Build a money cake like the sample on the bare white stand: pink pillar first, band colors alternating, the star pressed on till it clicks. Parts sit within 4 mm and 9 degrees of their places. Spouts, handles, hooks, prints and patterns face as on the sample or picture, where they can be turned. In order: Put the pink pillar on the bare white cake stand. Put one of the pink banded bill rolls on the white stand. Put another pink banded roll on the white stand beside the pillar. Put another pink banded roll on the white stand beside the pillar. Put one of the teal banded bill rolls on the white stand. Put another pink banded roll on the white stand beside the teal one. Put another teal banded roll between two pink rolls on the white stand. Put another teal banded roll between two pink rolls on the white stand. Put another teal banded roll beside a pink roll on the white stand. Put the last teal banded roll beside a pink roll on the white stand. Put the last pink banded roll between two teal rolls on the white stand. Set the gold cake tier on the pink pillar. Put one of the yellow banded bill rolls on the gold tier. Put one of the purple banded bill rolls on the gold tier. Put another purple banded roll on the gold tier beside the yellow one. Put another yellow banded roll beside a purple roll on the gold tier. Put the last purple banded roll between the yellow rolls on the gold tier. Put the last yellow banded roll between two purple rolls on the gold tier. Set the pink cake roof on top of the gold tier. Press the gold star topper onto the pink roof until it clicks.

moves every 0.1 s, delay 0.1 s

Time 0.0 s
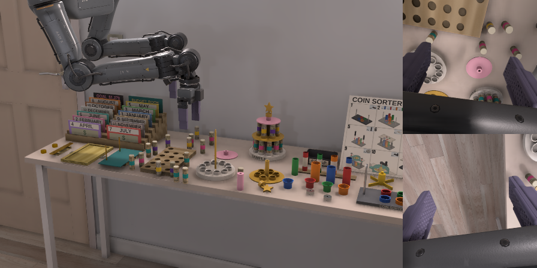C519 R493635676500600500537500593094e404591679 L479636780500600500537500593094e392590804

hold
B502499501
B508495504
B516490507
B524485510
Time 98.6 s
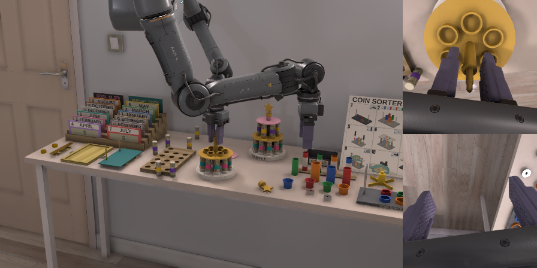C519 R583635630500600500509500600094e496592606 L517671731500600500577500437029e497557792

L500473500
L500461502
L499453504500499500500
L496451511
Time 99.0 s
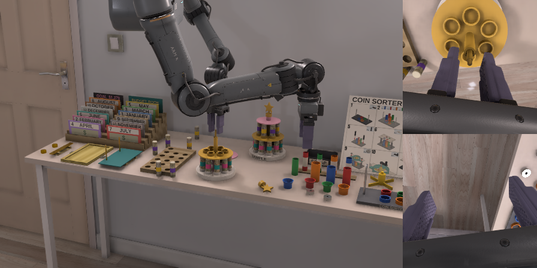C519 R583635630500600500509500600094e496592606 L516654731501600500578499437029e497549797

L492455520500499501500
L487474533
L482495543
L480513546500499500500
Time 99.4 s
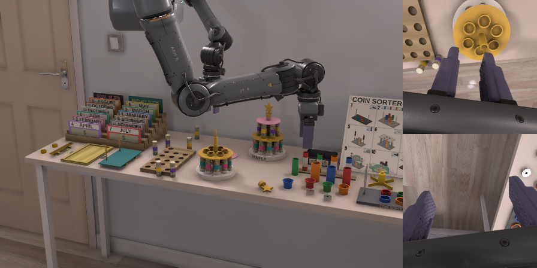C519 R583635630500600500509500600094e496592606 L511643745500600500578500438029e493529805

L482523544
L483529542
L484532541
L484534540500499500500
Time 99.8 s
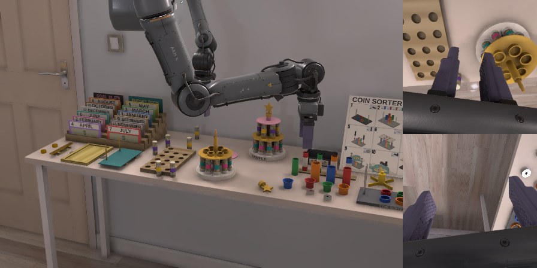C519 R583635630500600500509500600094e496592606 L503655763500600500579500439029e490522807

L484535539
L484534538
L484534538
L485534537500499500500
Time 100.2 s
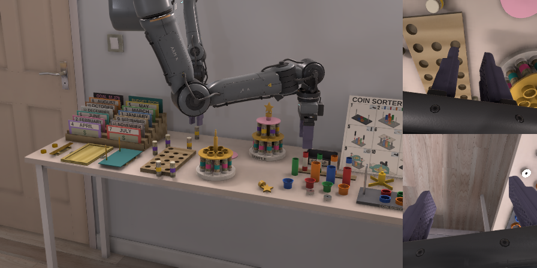C519 R583635630500600500509500600094e496591606 L495671781500600500579500439029e488529806

L486532534
L489528527
L492524521
L496513511
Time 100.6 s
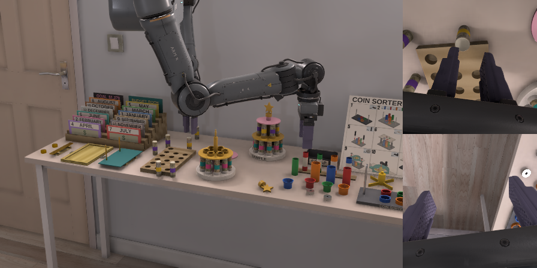C519 R583635630500600500509500600094e496592606 L490684793500600499580500440029e485539803

L498503503
hold
L500500500
L500502500
L500511500500499500500
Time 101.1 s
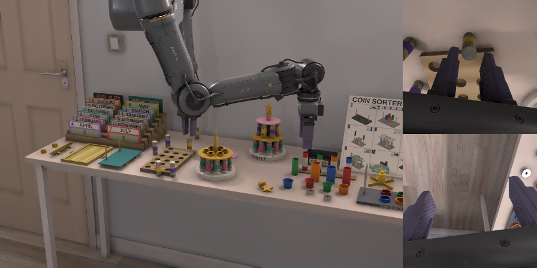C519 R583635630500600500509500600094e496592606 L489684794500600500580500440029e485540803

L500520500
L500518499
L500511500501500500488
L500505501
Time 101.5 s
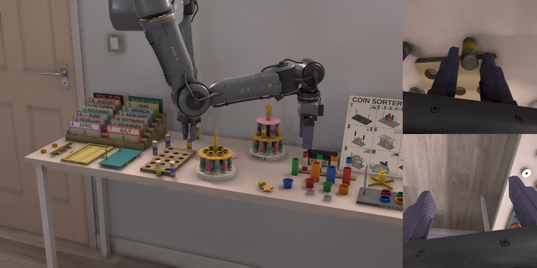C519 R583635630500600500509500600094e496592606 L489691794500600500580500441029e484547800

L500503500
hold
L500500500
hold
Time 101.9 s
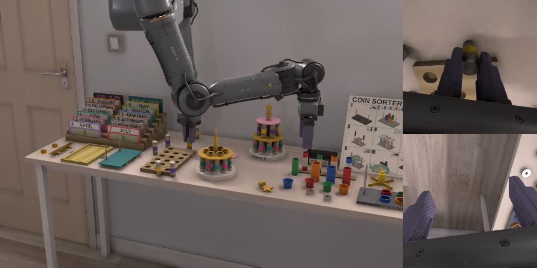C519 R583635630500600500509500600094e496592606 L489693794500600500580500441019e484547800

hold
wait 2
L500488500
L501476499
L505468492500496500500
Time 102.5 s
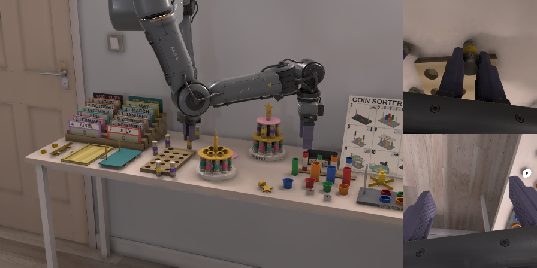C519 R583635630500600500509500600094e496591606 L489687794500600501581500441019e485542802

L510465481499492500500
L516468471499490500500
L520473464500489500500
L522478459500490500500
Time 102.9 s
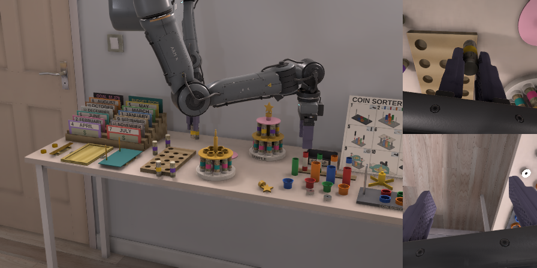C519 R583635630500600500509500600094e496592606 L496673782500600500588500453019e487531805

L522482459500490500500
L523483459500489500500
L523483459500490500500
L522483458500490500500
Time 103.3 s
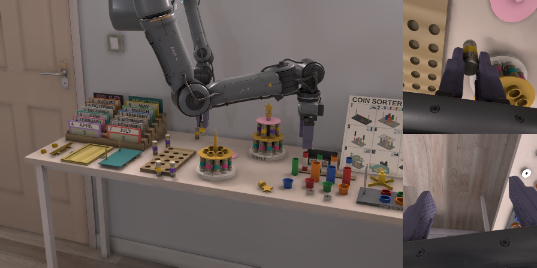C519 R583635630500600500509500600094e496592606 L507665764500600500595500468019e489532805

L522483458500490500500
L523483458499490500500
L523483459499489500500
L522484460500490500500
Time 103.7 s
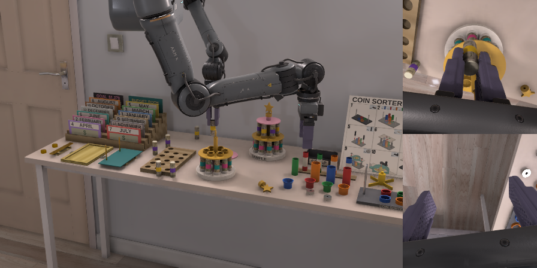C519 R583635630500600500509500600094e496592606 L517657746500600500599499483019e493540802

L520487463500491500500e517526485
L517491468500492501500
L514495475500494501500
L508499486500496500500
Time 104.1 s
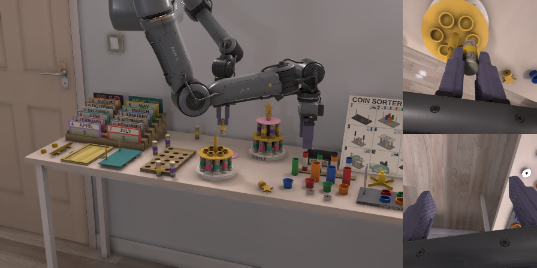C519 R583634630500600500509500600094e496592606 L525652731500600500600500495019e500551796

hold
L499500500
hold
L500502500
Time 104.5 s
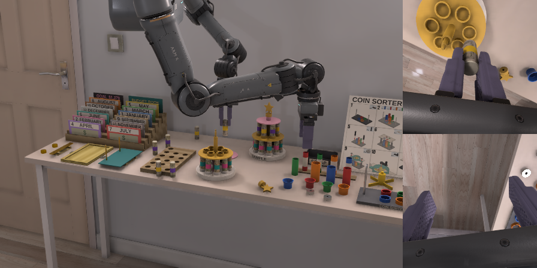C519 R583635630500600500509500600094e496592606 L526653730500600500600500496019e500552795

L500513500
L499525500
L499531500500501500500
L499530500
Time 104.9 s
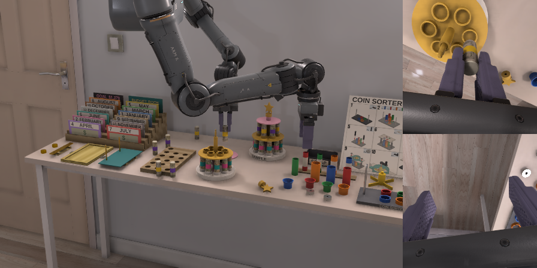C519 R583635630500600500509500600094e496592606 L525662730500600500600500496019e499556793

L500523500
L500516500
L500509500
L500504500500500500510
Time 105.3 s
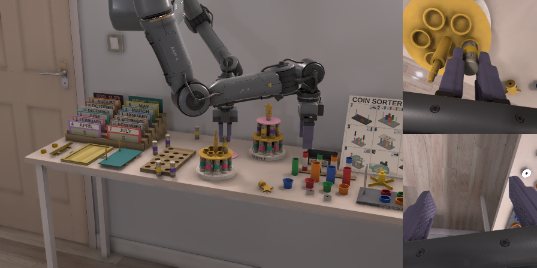C519 R583635630500600500509500600094e496592606 L525670730500600500600500496019e499559790

hold
L500500500
hold
hold
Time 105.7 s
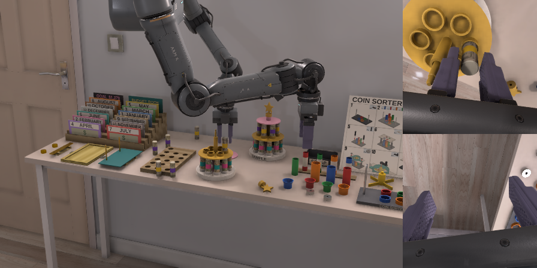C519 R583635630500600500509500600094e496592606 L525670730500600500600500496029e499560790

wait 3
L500488500
L500474501
L498464506
L494461512
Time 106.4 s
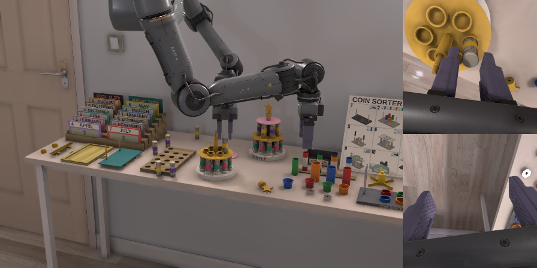C519 R583634630500600500509500600094e496592606 L525662731500600500600500496029e499554794

L486473525500499500500
L478491536
L472505540
L469512537
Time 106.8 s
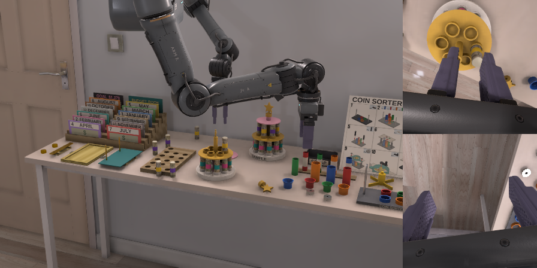C519 R583635630500600500509500600094e496592606 L518654743500600500600500497029e493538802

L465515533
L462516531
L460516528
L459516525
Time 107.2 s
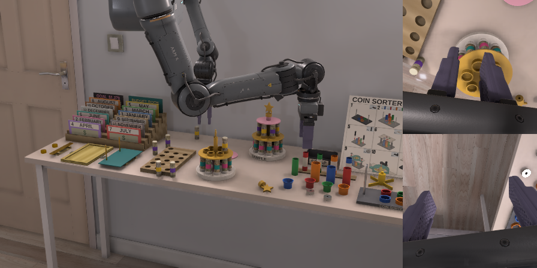C519 R583635630500600500509500600094e496592606 L502660757500600500600500496029e488530805

L458516524
L457515523500499500500
L457515523
L457516523
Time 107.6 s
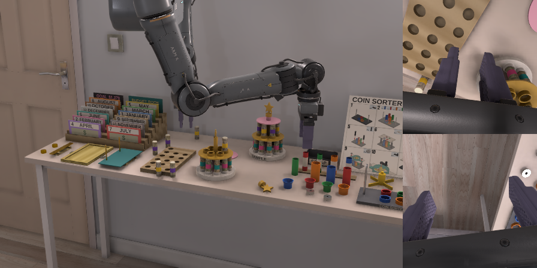C519 R583635630500600500509500600094e496592606 L482667767500600500600500497029e484531806

L457516523
L458517522
L461519521
L465521519
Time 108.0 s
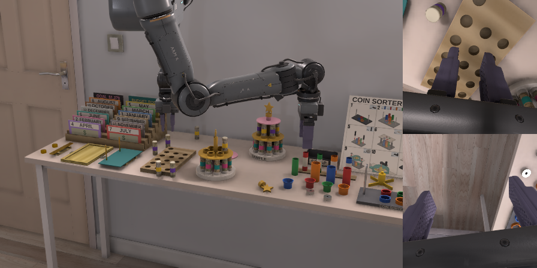C519 R583635630500600500509500600094e496592606 L463675777500600500600500497029e478537804

L474522514
L483521509
L491513504
hold
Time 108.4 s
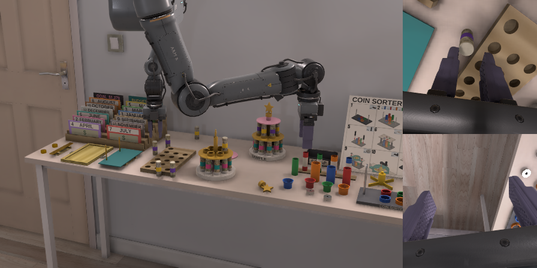C519 R583635630500600500509500600094e496592606 L453684782500600500600500497029e474544801

hold
hold
L501511500500499500500
L501521500
